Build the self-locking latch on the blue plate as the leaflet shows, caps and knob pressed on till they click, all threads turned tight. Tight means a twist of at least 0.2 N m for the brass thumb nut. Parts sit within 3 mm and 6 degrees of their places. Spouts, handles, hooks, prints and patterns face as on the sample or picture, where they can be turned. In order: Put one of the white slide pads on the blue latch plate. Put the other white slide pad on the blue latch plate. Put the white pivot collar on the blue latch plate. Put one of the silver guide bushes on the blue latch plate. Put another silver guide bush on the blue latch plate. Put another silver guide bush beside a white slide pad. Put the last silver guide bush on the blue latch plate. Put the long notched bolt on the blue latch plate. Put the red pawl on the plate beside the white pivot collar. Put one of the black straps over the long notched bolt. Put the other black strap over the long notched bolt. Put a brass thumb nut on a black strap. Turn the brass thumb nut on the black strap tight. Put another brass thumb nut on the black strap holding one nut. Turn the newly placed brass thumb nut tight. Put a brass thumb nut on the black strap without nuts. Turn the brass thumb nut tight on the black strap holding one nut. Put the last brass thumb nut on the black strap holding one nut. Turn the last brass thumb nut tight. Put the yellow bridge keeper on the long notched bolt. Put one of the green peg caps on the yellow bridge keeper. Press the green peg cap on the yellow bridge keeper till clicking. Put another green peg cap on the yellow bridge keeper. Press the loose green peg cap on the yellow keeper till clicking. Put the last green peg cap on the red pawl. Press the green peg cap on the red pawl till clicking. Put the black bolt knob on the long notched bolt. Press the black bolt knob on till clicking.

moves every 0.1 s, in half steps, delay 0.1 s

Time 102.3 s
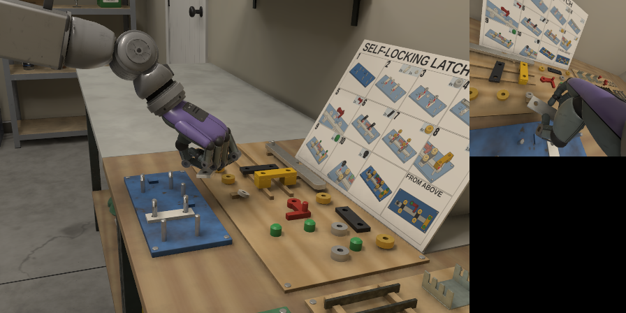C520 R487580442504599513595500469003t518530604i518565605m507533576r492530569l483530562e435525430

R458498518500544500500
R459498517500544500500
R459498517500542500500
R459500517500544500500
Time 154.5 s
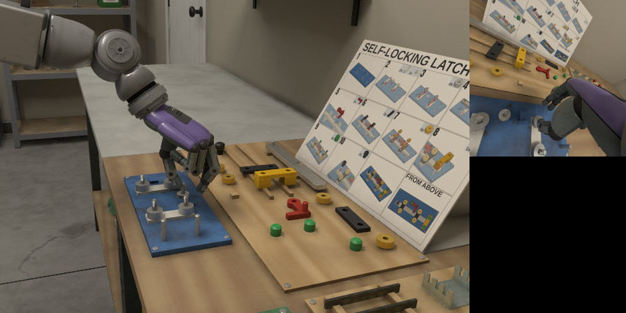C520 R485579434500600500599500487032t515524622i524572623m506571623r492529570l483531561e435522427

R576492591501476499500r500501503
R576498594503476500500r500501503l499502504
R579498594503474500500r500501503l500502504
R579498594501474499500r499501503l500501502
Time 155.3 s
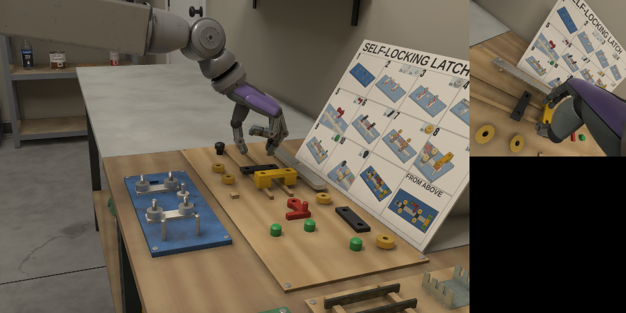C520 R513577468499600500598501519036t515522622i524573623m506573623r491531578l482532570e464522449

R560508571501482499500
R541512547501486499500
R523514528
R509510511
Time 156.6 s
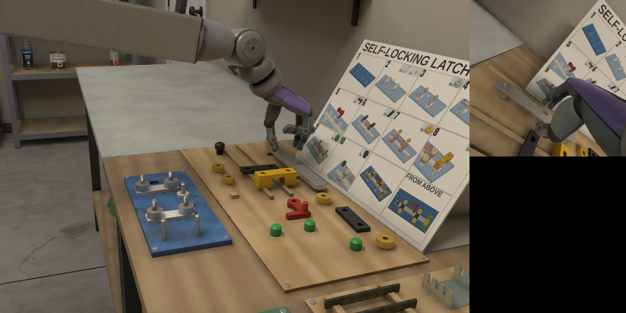C520 R529583486500600500594500533036t515522622i524573623m506573623r491531578l481532570e482529463

R506540506
R500530500
R499518499
hold
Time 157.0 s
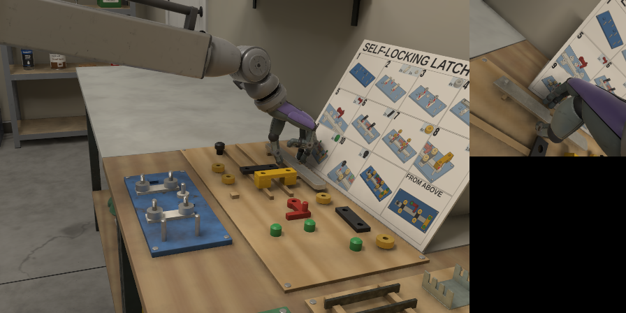C520 R530590487500600500594500533036t515522622i524573623m506573623r491531578l481532570e483534464

Rt500503500i500498500m500498500
R499498499t500507500i500495500m500494500
R499500499t500510500i500492500m500491500
Rt500511500i500490500m500489500
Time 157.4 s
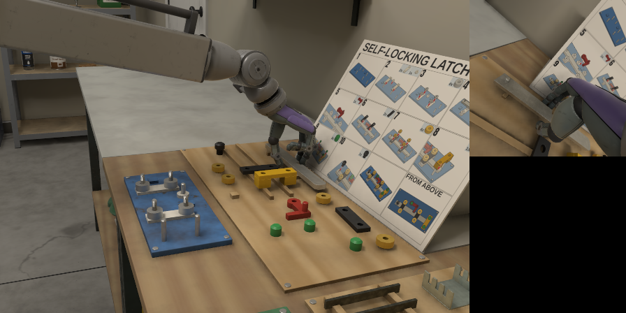C520 R530591487500600500594500533032t515524622i524571623m506571623r491531578l481532570e483535463

Rt500505500i500495500m500499500
Rt501506497m500497498r500500499
Rt502519492i499492498m500491496r500499496l501500498
Rt504530486i498485496m499484493l502499496
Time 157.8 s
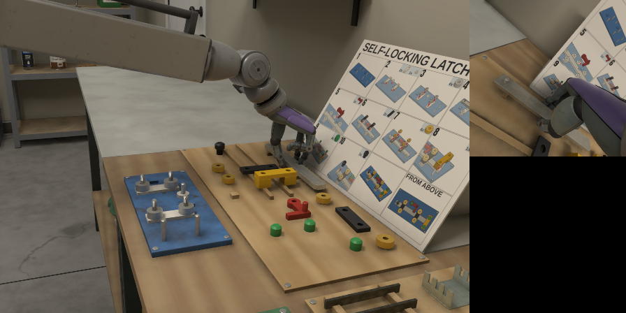C520 R530592487500600500594500533021t515529623i524566623m506566623r491531578l481532570e483535463

Rt504532485i498483495m499483493r501499496
Rt504532485i497483495m499483493r501499496l502500496
Rr500499496l502500496
Rt504532484r500499496
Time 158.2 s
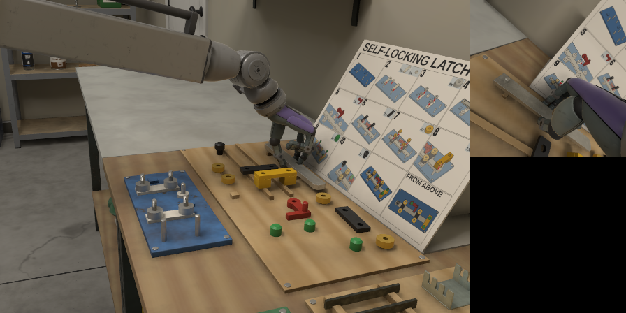C520 R530592487500600500594500533019t515531622i523565623m506565623r492530574l483531565e483535463

Rr500499496l501499496
hold
Rr500499496l500499496
R500494500t504532485r500499496
R500492500
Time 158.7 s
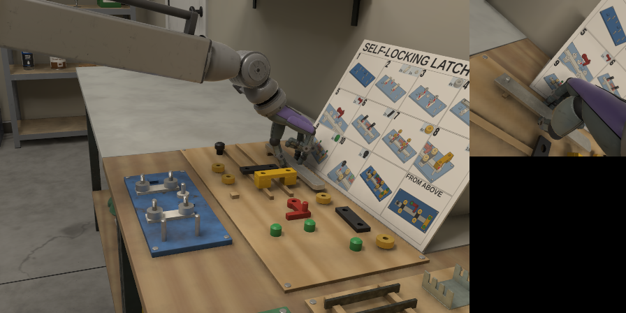C520 R530592487500600500594500533019t515531622i523565623m506565623r492528568l484530559e483535463

R499488499r500500496l500501499
R499484499
R499482499
R499478499
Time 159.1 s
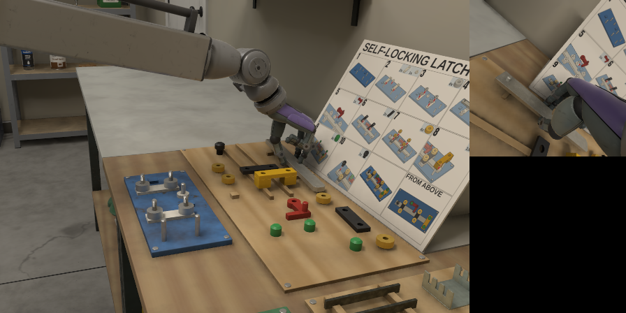C520 R530590487500600500594500533019t515531622i523565623m506565623r492528566l483531557e483534463

R499472499r500500497
R499456499
R499442499
R488440492
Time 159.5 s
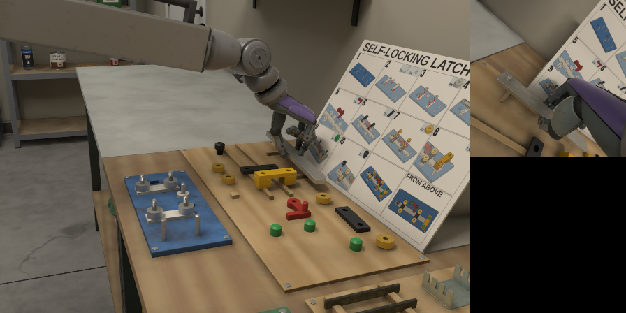C520 R530585487500600500594500533019t515531622i523565623m506565623r492528564l483531557e483530463

R474452478
R451466459
R428478442
R412488430
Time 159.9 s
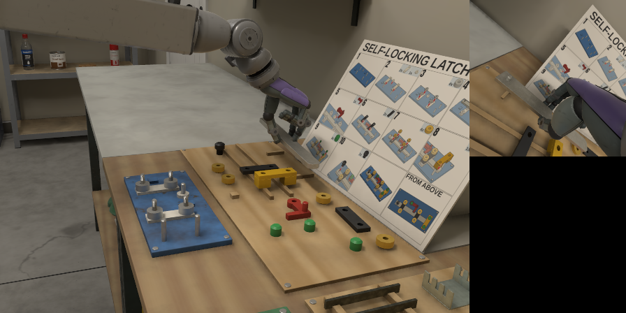C520 R522577481500600500594500533019t515531622i523565623m506565623r492528564l483531557e474522457

R406492425500498500500
R405496423
R403496422
R403496422
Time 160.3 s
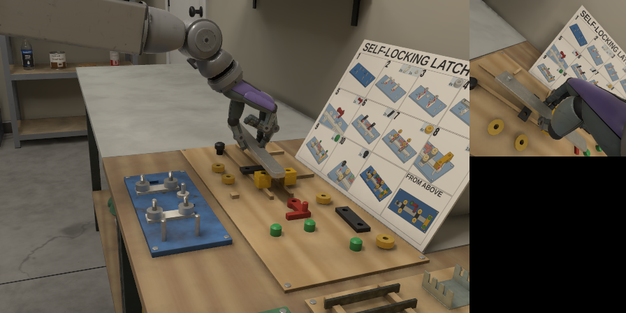C520 R506576468501600500594499534019t515531622i523565623m506565623r492528564l483531557e460521446

R402496420
R402496423
R402498423499498501500
R406500425
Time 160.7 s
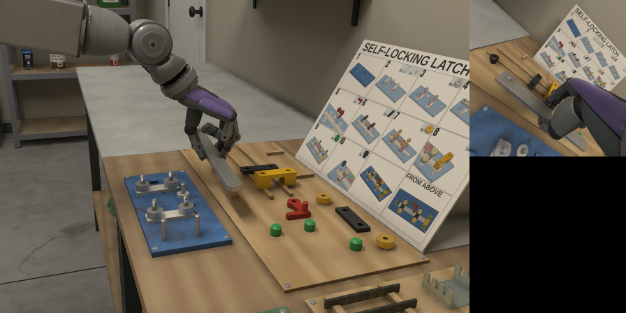C520 R487576453501600500594499534019t515531622i523565623m506565623r492528564l483531557e441521432

R412506427
R429514441
R451524459
R473530479
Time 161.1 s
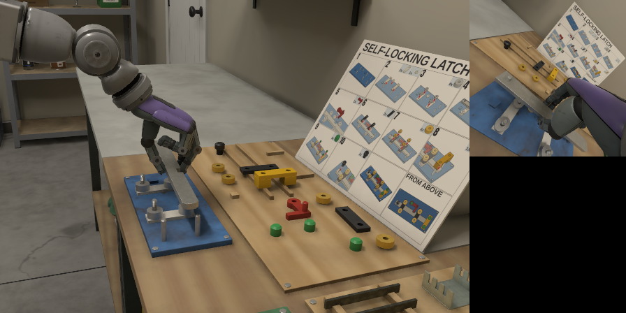C520 R472579441500600500594500535019t515531622i523565623m506565623r492528564l483531557e425521420

R488530492
R497522497
hold
hold
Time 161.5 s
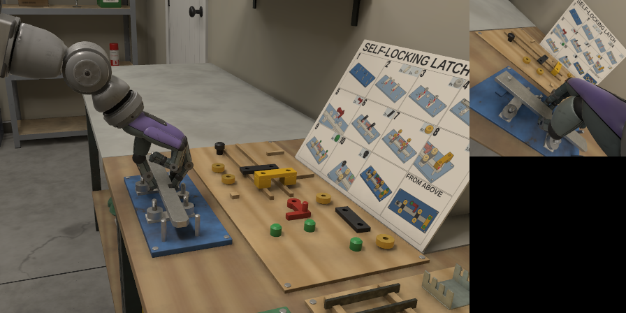C520 R470584439500600500594500535019t515531622i523565623m506565623r492528564l483531557e422526418

hold
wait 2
R499498499497498506500
R500502500492498512500
R501504501485498522500t503531485i499483495m499483492l501500500
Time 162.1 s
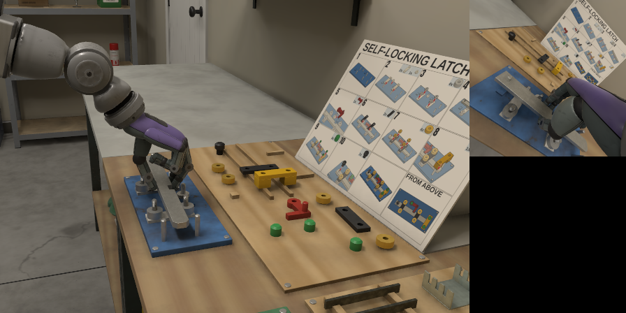C520 R469585439498600499594503535019t515531622i523565623m506565623r492528564l483531557e422526418

R501504501481498526500
R501504501484498523500
R500504500486498517500
R499504501493498510500
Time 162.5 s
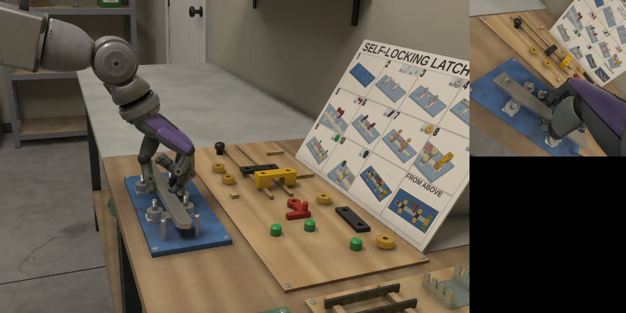C520 R469587439483598488591521535019t514531622i524565623m506565623r492528564l483531556e430525423

R499504499
R499506499
R500504500
R501502501
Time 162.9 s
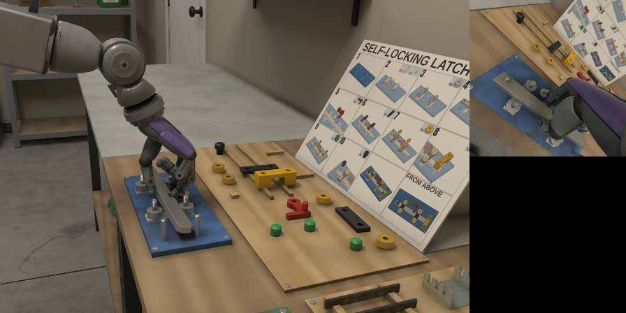C520 R469588439480597486590524535019t514531622i524565623m506565623r492528564l483531556e433526424

R504498501
hold
R504496501500500497500
R500496500504500487500
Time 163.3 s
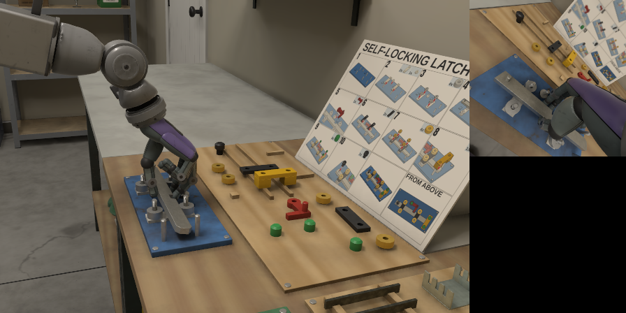C520 R470589439480597486590524535019t515531622i524565623m506565623r492528564l483531556e433526425

R497498497509500476500
R493498496512500467500
R491500497512500467500
R491498497508500477500
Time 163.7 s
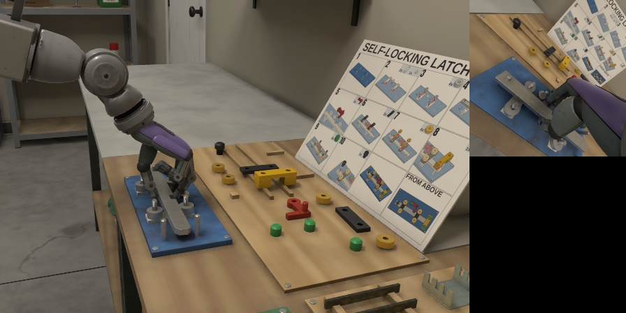C520 R470590439498600492593504536019t515531622i524565623m506565623r492528564l483531556e424530421

R493500496
R496502496
R499506499
hold
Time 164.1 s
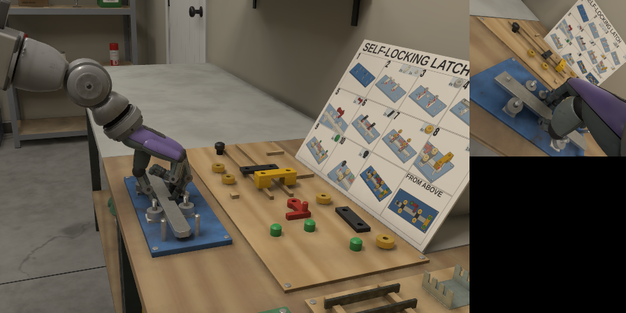C520 R469591439502600494593500536019t515531622i524565623m506565623r492528564l483531556e421532420

hold
R497496500
hold
Rt505532485l500500501
R499498499t502517494i498492498m500491497r500500499
Rt499500500i499500500m500499500r501500500l501500500
R499496499t500499500i500501500m500501500r500500499l501500500
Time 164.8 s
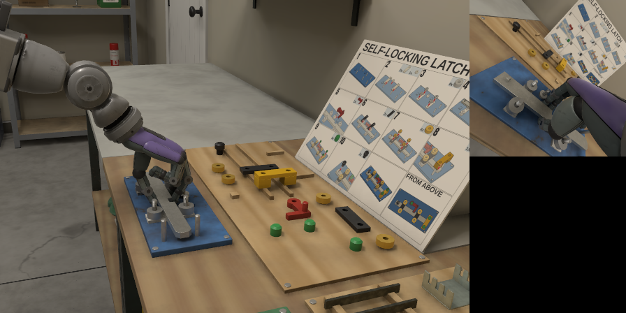C520 R469591439502600494593500536020t515530622i524565623m506565623r493528564l483531556e421532421

Rr499500500
R499490499t500500499i501501500m500501500r499500500
R499480499t500500499
R499460499t500496500i500505500m500505500r500500501l500500501
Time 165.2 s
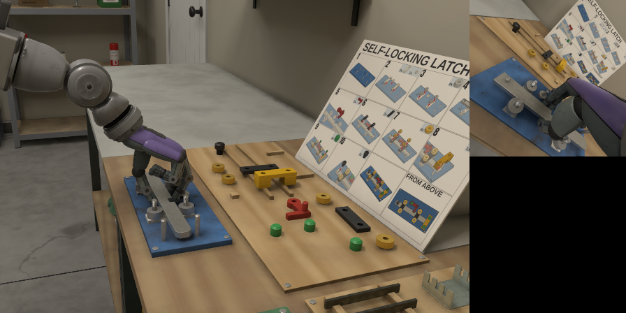C520 R469590439502600494593500536024t515528622i524567623m506567623r492528564l483531556e421531421

R499442499t500494500m500505499r500501506l499500505
R499436499t500496500m500504499l500499507
R499448499i499501500m500500499r499503507l499501507
R500468497i499499500m500499500r499502508l500501506
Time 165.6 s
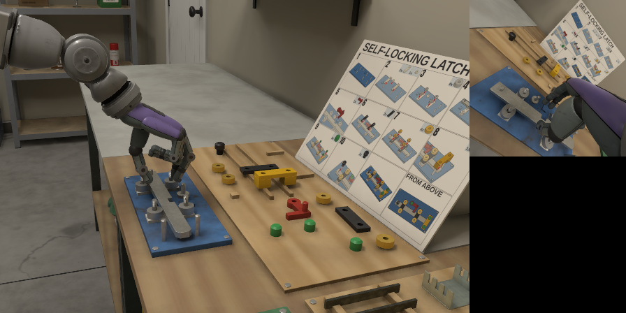C520 R469580439502600494593500536033t514524622i524571623m506572623r492529570l483530561e420524420

R500486497t501501500l500501505
Rl500501503
Rr500501502l500501505
hold
B500501500
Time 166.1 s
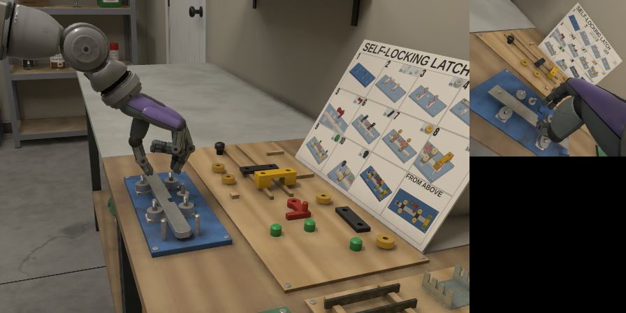C520 R469577439502600494593500536031t515525622i523570623m506571623r491531577l482532567e420520420

B504509500
B511523500
B518536500
B520540500
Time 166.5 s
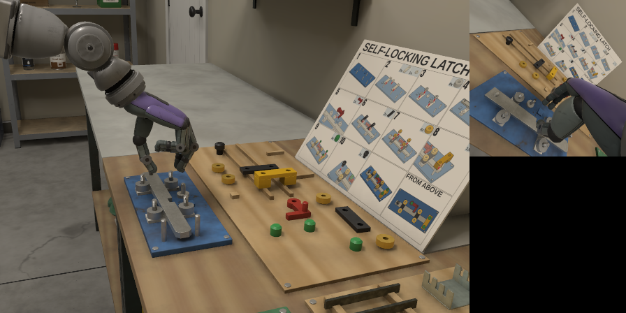C520 R473577440503600494593500536031t515525622i523570623m506571623r492532578l482532570e425521422

B517535500
B510521500
hold
hold
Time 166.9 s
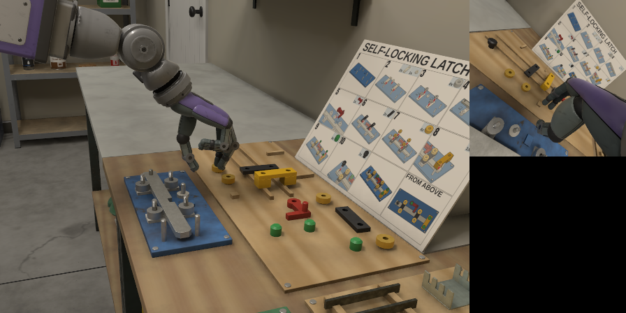C520 R489578446502600494593500536031t515525622i523570623m506571623r492532578l482532570e439520427

hold
hold
hold
hold
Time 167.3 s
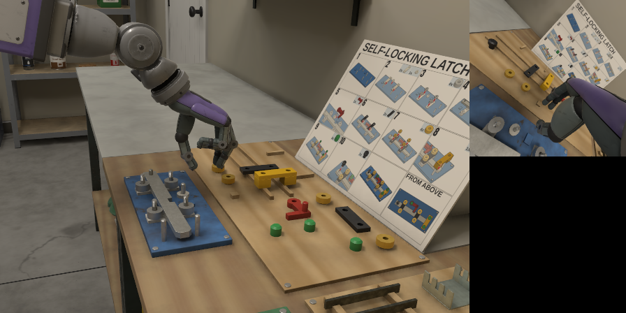C520 R488577446502600494593500536031t515525622i523570623m506571623r492532578l482532570e439521427

hold
R503498497500496500500t500498500i500502500m500502500
R508498497500492500500t500495500i500506500m500505500
R517498494500482500500t500491500i500509500m500509500
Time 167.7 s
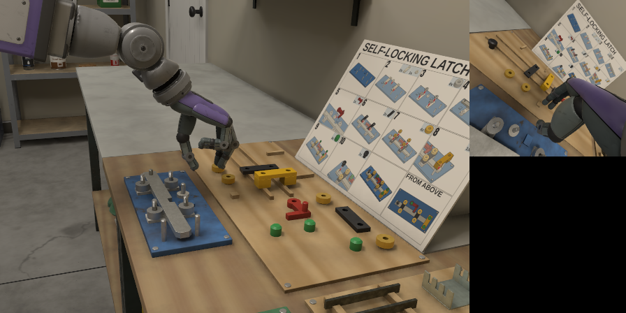C520 R489577446502600494593500538034t515523622i523572623m506573623r492532578l482532570e440521427

R525498491503474500500t500489500i500511500m500510500
R532498486503466500500t500488500i500511500m500511500
R538498486503460500500t500489500i500510500m500510500
R541498486501458501500t500493500
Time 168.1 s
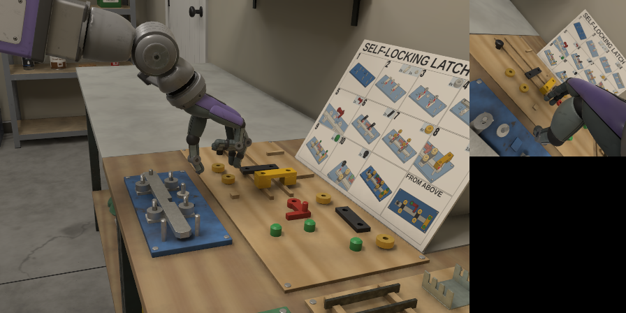C520 R493577444503600495584500553057t515512622i523584623m506584623r492532578l482532570e445521423

R541498486501458501500
R539498485501458501500
R539498485503456500500
R541500486501456501500
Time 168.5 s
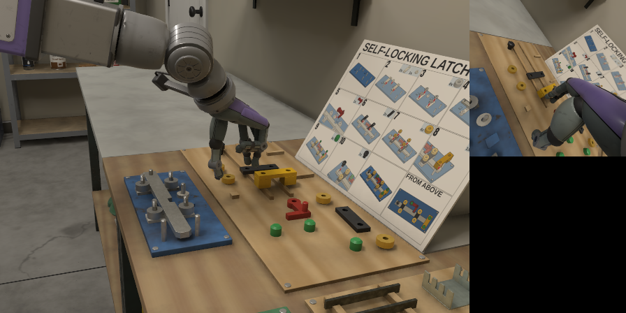C520 R503577441503600497563500578067t515507622i524589623m506589623r492532578l482532570e462521414

R541500486501456501500
R541498486501458501500
R541498486501458501500
R539498488500458500500
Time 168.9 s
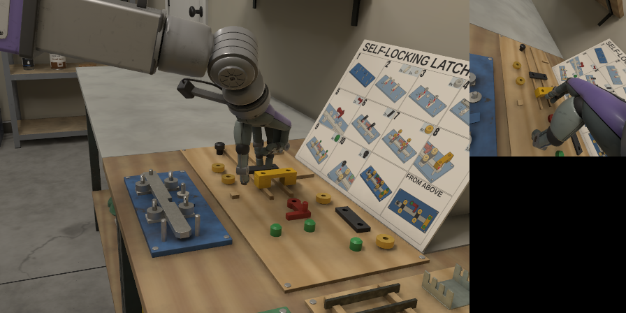C520 R511577439503600499538500593067t515507622i523589623m506589623r492532578l482532570e477522409

R539498488500458500500
R541498486501458501500
R541498486500458503500
R541498486500458503500
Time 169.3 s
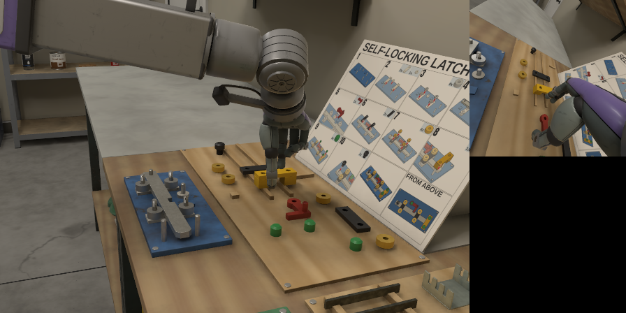C520 R518577437503600500514499599067t515507622i523589623m506589623r492532578l482532570e489522407

R541498486500458503500
R541500486501458501500
R539502488501458501500
R535506489499462501500
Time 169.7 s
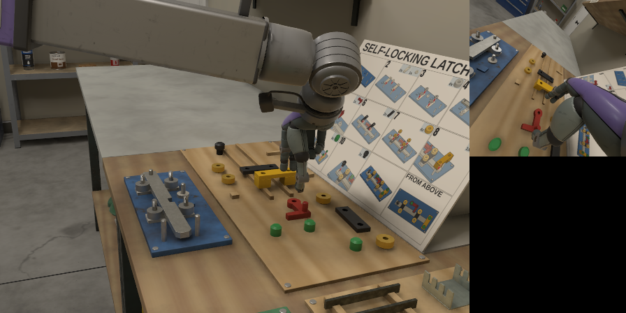C520 R526578435501600501485499599067t515507622i523589623m506589623r492532578l482532570e506523405

R530512492499470501500
R520516494499480501500
R510518496500488500500
R503512497
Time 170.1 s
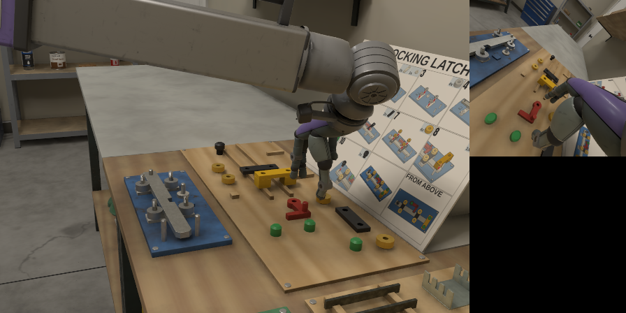C520 R531581433500600501467499594067t515507622i523589623m506589623r492532578l482532570e519525406

hold
hold
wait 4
R493502504
R490508510
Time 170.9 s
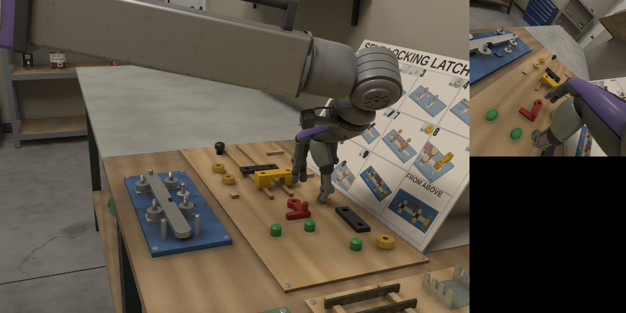C520 R532582433500600501465499594067t515507622i523589623m506589623r492532578l482532570e520527406

R483522517
R481534520500498500500
R483542517
R492540509
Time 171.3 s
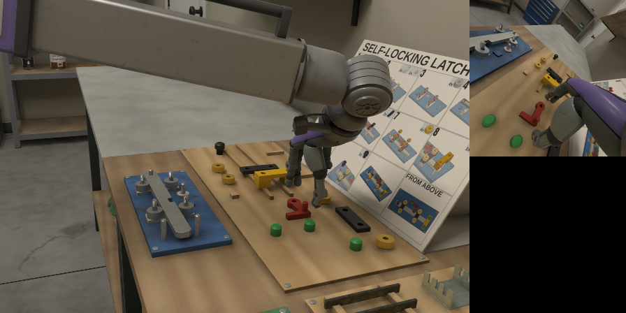C520 R529587436500600501465499594067t515507622i523589623m506589623r492532578l482532570e517533409

R496530502
R497518500
hold
Rt500501500m500498500
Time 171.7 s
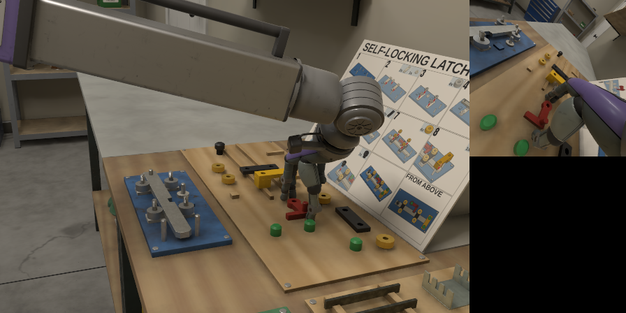C520 R528592437500600501465499594067t515507622i523589623m506589623r492532578l482532570e517536410

R500502500t500505500i500497500m500495500
Rt500508500i500493500m500491500
Rt500511500i500491500m500490500
Rt499511500i500491500m500495500
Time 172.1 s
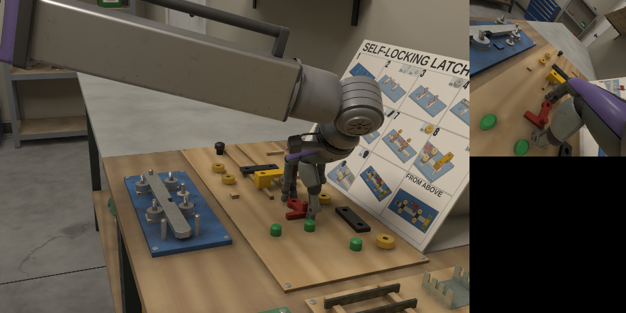C520 R528593437500600500465500594060t516508622i523584623m506583623r492532578l482532570e517536410

Ri500496500m500501500
Rt500501500i500501500m500499500
Rt500503500i500499500m500496499r500499498l500500499
Rt500507499i500495500m500493499r500499496l501499497
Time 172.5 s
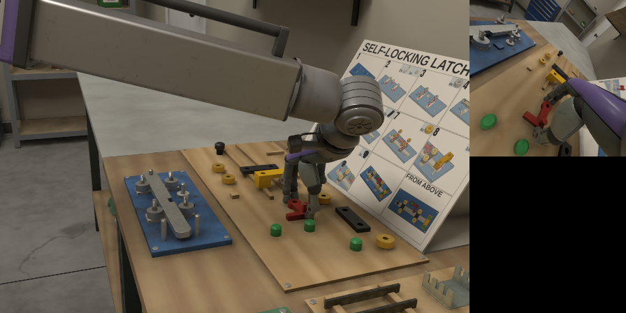C520 R528592437500600500465500594054t515511622i524580623m506581623r492532578l482532570e517536410

Rt500510499i499493500m500493499l501499496
Rr500499496l502499496
Rt500513498i499492499m500492499r500499496l502500496
Rr500499496l501500496
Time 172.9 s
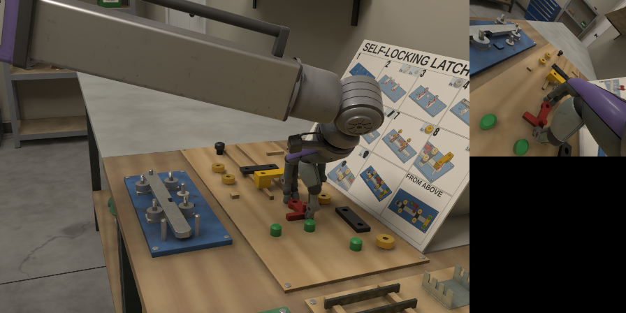C520 R529592437500600500465500594052t516512622i523579623m506578623r492531574l483531565e517536410

R497498500r500499496l501499496
R497490500i500493500r500499496l500499496
R499480499r500499496
R496462499r500499496l500500498
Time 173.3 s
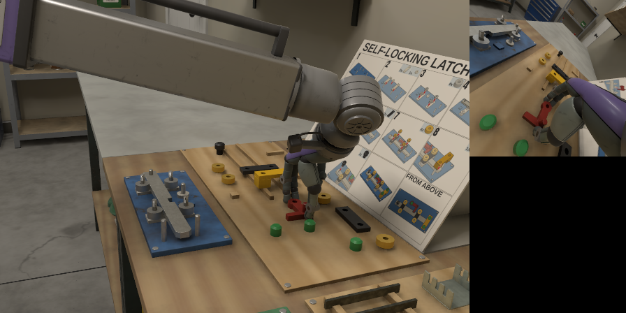C520 R528592437500600500465500594051t516512622i524579623m506578623r492529570l484530560e517535410

R489442500r500499496l500501498
R466434504
R435438507r500500496l500501499
R405456509
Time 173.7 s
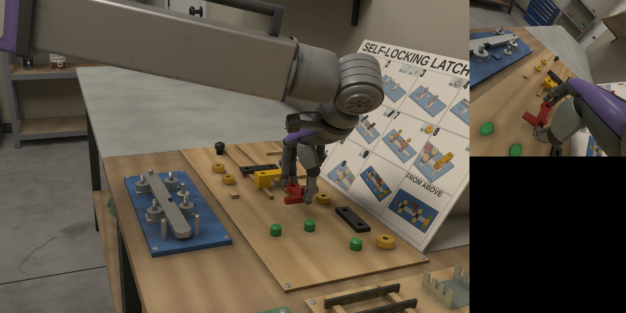C520 R526583437500600501465499594051t516513622i524579623m506578623r492528567l483531558e514528410

R390474511
R384488511
R383496513
R383500513
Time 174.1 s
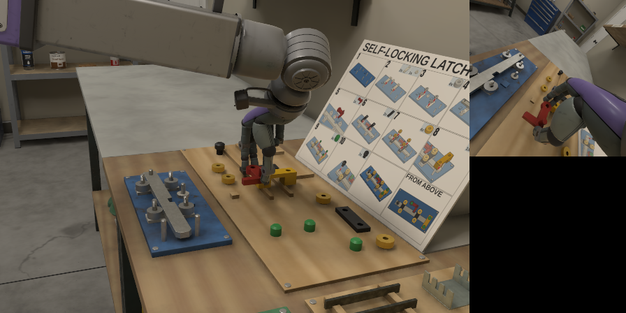C520 R507577440501600501465500594051t516513622i524579623m506578623r492529565l483531557e495522412

R384504511
R400510510
R421518508
R451524505
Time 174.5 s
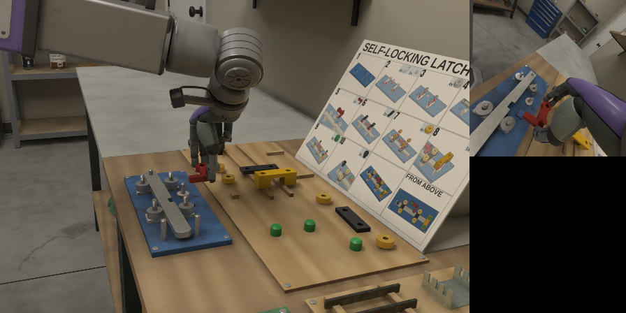C520 R483579442501600501465500594051t516513622i524579623m506578623r492529565l483531557e470524414

R476526502
R493520499
hold
hold
